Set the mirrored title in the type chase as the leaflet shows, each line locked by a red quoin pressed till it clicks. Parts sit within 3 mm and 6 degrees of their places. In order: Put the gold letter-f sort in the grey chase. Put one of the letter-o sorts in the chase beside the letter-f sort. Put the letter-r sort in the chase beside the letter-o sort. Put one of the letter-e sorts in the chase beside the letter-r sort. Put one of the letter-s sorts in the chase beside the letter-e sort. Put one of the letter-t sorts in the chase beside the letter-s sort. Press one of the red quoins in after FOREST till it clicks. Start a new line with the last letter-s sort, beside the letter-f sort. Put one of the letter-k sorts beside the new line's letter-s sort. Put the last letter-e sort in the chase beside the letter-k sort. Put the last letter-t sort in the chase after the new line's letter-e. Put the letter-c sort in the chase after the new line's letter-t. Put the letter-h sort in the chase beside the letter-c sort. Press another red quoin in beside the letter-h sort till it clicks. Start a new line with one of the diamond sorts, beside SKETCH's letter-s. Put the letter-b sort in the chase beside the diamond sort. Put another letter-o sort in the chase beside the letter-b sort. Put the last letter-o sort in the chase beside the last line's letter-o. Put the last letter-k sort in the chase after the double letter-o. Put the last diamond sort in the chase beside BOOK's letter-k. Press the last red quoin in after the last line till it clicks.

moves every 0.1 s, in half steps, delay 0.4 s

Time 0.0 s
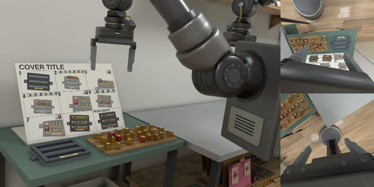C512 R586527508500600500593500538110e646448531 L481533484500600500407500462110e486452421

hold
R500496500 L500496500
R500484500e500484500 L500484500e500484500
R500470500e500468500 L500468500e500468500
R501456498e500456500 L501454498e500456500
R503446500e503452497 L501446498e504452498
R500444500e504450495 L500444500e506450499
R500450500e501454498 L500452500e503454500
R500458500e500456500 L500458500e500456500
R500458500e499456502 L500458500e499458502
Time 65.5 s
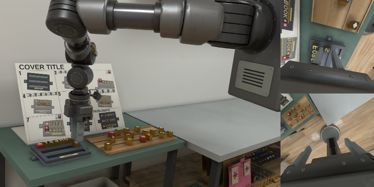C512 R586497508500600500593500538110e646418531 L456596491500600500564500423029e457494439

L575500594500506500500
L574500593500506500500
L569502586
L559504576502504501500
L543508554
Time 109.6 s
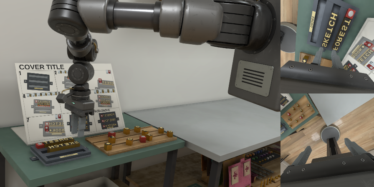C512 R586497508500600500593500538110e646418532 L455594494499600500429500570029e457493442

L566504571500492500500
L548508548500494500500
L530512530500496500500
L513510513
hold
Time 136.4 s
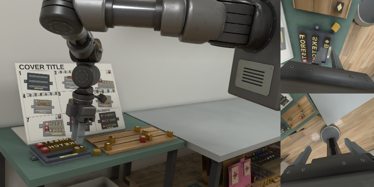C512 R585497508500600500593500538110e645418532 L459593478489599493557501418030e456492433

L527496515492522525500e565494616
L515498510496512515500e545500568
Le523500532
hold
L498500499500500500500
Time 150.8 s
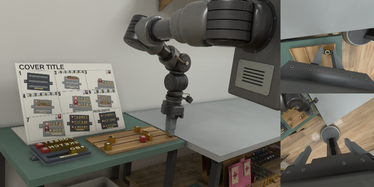C512 R586497508500600500593500538110e645418532 L541602543500600500534500406029e502502508

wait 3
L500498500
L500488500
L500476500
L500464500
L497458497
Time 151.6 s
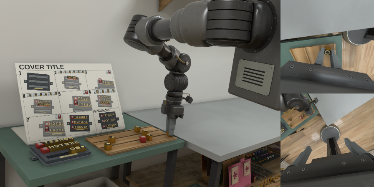C512 R586497508500600500593500538110e645418532 L541602543500600500533500406020e502502508

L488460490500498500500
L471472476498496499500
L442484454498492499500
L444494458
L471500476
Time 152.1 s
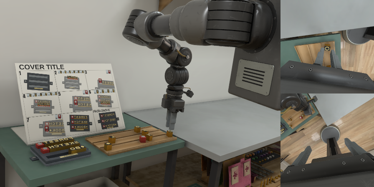C512 R586497508500600500593500538110e645418532 L541594543500600500533501406017e500498508

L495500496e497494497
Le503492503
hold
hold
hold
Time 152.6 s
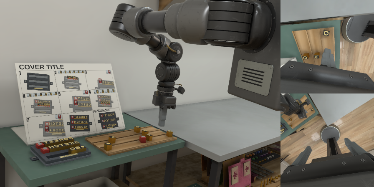C512 R585497508500600500593500538110e645418532 L531592535500600500537500407000e490495500

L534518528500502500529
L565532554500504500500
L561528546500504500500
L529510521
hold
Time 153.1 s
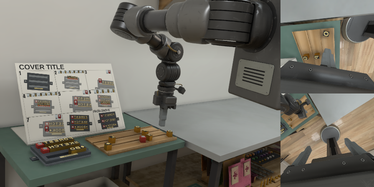C512 R586497508500600500593500538110e645418532 L531592536500600500537500407000e491494501

hold
hold
hold
L503500503
hold
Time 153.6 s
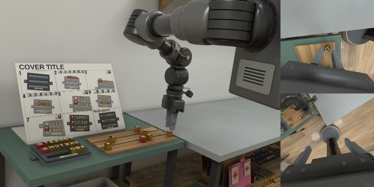C512 R586497509500600500593500538110e645418532 L541596543500600500535500406029e501498508

hold
hold
hold
hold
L500516500
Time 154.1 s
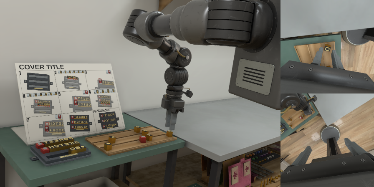C512 R586497509500600500593500538110e645418532 L541596543500600500535500406029e500498508

L500530500
L500532500
L499520502
L498510499
hold
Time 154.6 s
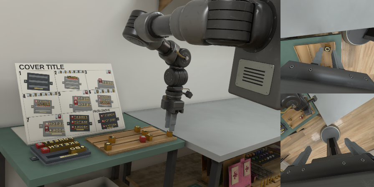C512 R586497508500600500593500538110e645418532 L541598543500600500535500406029e501499508

hold
L502500501500498500471
hold
L500500500500500500500
hold
hold
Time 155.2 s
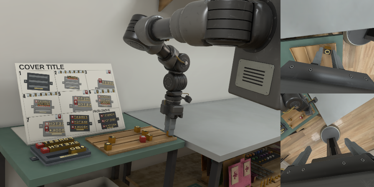C512 R586497508500600500593500538110e645418532 L540602543500600500535500406029e501502508

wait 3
L500498500
L500488500
L500476500
L501464498
L498458496
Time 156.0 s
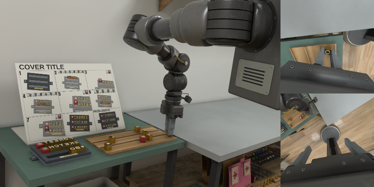C512 R586497508500600500593500538110e645418532 L540602543500600500536500407020e501502508

L488460490500498500500
L472472477500496500500
L443484455500494500500
L418490437500492500500
L404496425500490500500
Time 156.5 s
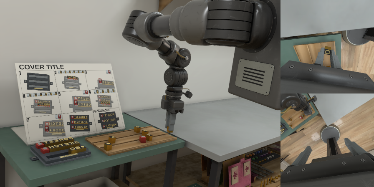C512 R586497508500600500593500538110e645418532 L540596543500600500536500407020e500498507

L402500424500490500500
L404500425498490499500e424492416
L405500426498490499500e428486409
L405498426500490500500
L404500425499490502500
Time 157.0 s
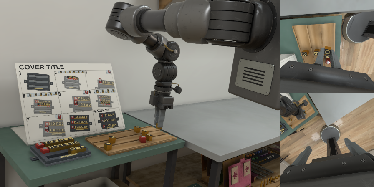C512 R586497508500600500593500538110e645418532 L525591531500600501541501409020e485494495

L404500425499490502500
L404500425500490500500
L404500425500488500500
L404498425500488500500
L405498426499490502500
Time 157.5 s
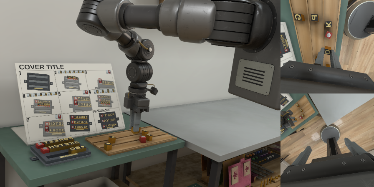C512 R586497509500600500593500538110e645418532 L504591514500600501548500412020e467492472

L405500426499490502500e483492402
L405500426500490500500
L407500428500490500500
L413502433500490500500
L427506444499492502500
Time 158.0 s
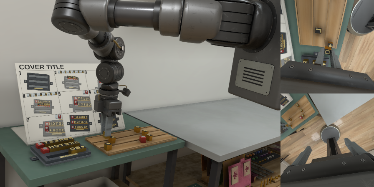C512 R586497508500600500593500538110e645418532 L477591493500600500557500418020e457492444

L447514461
L466520475499496502500
L486520488
L495518496
L500510500
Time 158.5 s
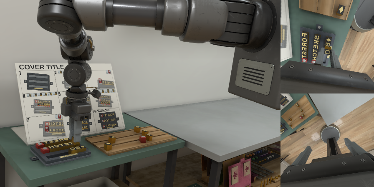C512 R586497508500600500593500538110e645418532 L455592476501600500563500423020e456492424

hold
hold
hold
hold
L503504500
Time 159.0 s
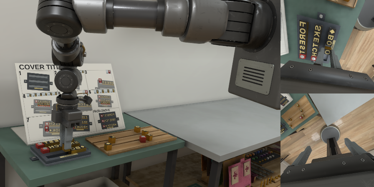C512 R586497508500600500593500538110e645417532 L450597472500600500565500424020e456493422

L503510500
L503518500
L502520501
L503518503
L505514504
L505508504
hold
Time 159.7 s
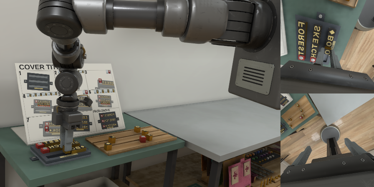C512 R586497508500600500593500538110e645417532 L451599472500600500565500424020e456494423

L503500500
hold
hold
L502500501501502498510
L502500501501502498509
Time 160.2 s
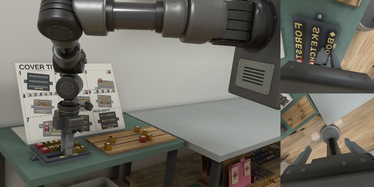C512 R586497508500600500593500538110e645417532 L451602473500600500565500424020e456495425

L503500500500500500500
L501500498
L500490500
L498472499
L506462505
L520464514
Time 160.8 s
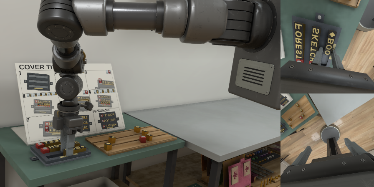C512 R586497508500600500593500538110e645417532 L451602473500600500564500423029e456495425

L543476533500498500500e498486527
L567486553500496500500
L585492570500496500500
L595498574500496500500
L595500574500494500500
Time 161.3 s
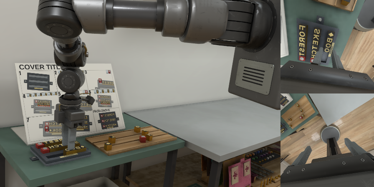C512 R586497508500600500593500538110e645417532 L453596474500600500564500423029e456494423

L593500572e516502599
L592498571500496500500e522498602
L593498572500496500500
L595500574500494500500
L595500574
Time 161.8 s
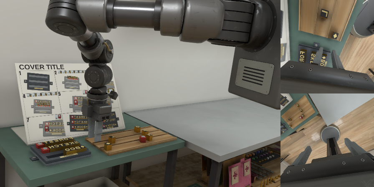C512 R586497508500600500593500538110e645417532 L473594490500600500567500426029e457493441

L593500572501496498500
L590498573501494498500
L587500567
L581502562500496500500
L563506550e548506561
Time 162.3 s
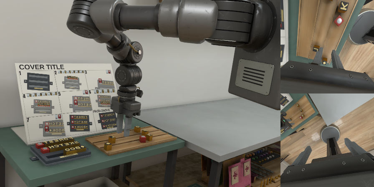C512 R586497508500600500593500538110e645418532 L496594509499600500570500429029e465494467

L542510535500498500500e537504544
L522510518
hold
hold
hold
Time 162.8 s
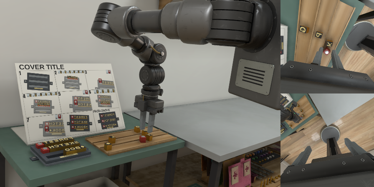C512 R586497508500600500593500538110e645417532 L517595525500600500573500432029e478497488

L501500498
L501502498
L501516498500498500500
L501530498
L501532498
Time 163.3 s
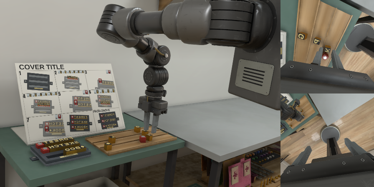C512 R586497508500600500593500538110e645418532 L519596527500600500573500432029e481497491

L500520500500500500471
L502510501
hold
hold
hold
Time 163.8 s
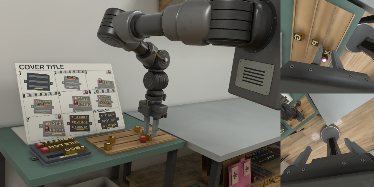C512 R586497508500600500593500538110e645418532 L520600527500600500574500432029e481501491

hold
L500498500
L500488500
L500476500
L500464500
L497458497500498500500
L488462490500486500500
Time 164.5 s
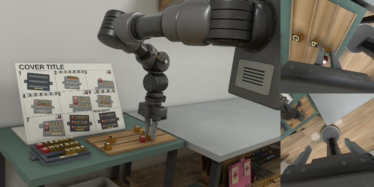C512 R586497508500600500593500538110e645418532 L520602527500600500574500432020e482502492

L474472478500468500500
L448484459500440500500
L425490443500414500500
L413496433500400500500e441498412
L414498431500398500500
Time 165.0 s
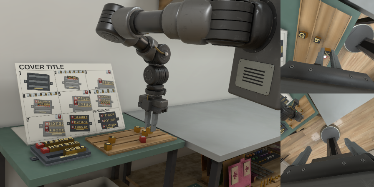C512 R586497508500600500593500538110e645418532 L519594527500600500576500435020e480497490

L414500431498398499500
L414500431498396499500
L416500432499398502500
L416500432499398502500
L414498434500398500500e476494404
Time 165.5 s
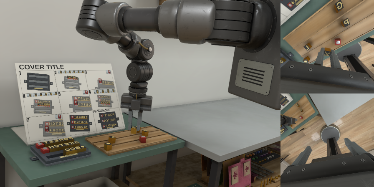C512 R585497508500600500593500538110e645418532 L502591513500600501600500500020e467496471

L413498433500398500500e482494407
L414500431499398502500e486492408
L414500431499396502500
L416500432500398500500
L416498432500400500500
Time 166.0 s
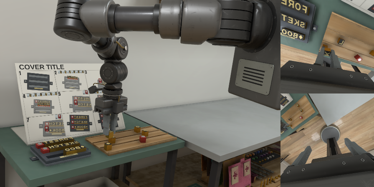C512 R586497508500600500593500538110e645418532 L480591496500600500561500579020e458496446

L422502438500408500500
L434506448499420502500
L453514463499442502500
L470520477499464502500
L485526490500484500500
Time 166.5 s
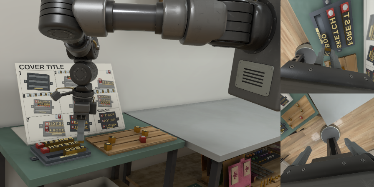C512 R586497508500600500593500538110e646418532 L458591478500600500477500597020e456496424

L495530496
L502530501
L503524503
L505518504e499498510
L506514502
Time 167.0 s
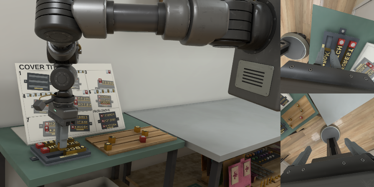C512 R586497508500600500593500538110e646418532 L447595470500600500436500577020e456497417

L506508502
hold
hold
L502502501500500500510
L502502501500500500509
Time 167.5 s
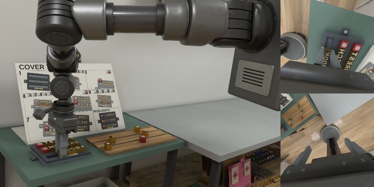C512 R586497508500600500593500538110e646418532 L448601470500600500436500577020e456498420

hold
hold
L500496500
L498480499
L501464498500496500500
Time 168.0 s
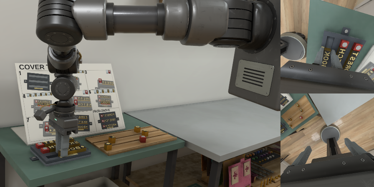C512 R586497508500600500593500538110e645418532 L448602470500600500436500577029e456498420

L511462506500486500500
L526470516500470500500
L548482532500442500500
L568490546498416499500
L579496552498402499500
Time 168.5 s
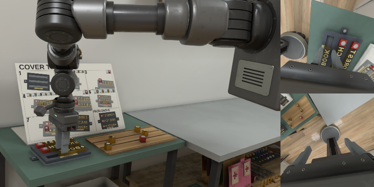C512 R586497508500600500593500538110e646418532 L448598470500600500434500575029e456497419

L580498554500398500500
L580500554500398500500
L579500552501400498500e505508566
L574502549501408498500
L565504541498420499500
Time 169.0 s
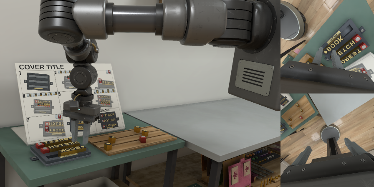C512 R586497508500600500593500538110e646418532 L460594479500600500405500532029e456497425

L545508530498442499500
L529510519500464500500
L512508507501482498500
hold
L500500500
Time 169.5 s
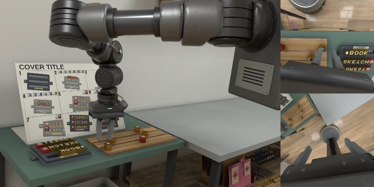C512 R586497508500600500593500538110e645418532 L480595492500600500414500449029e457501441

hold
hold
hold
L501516498
L501530498
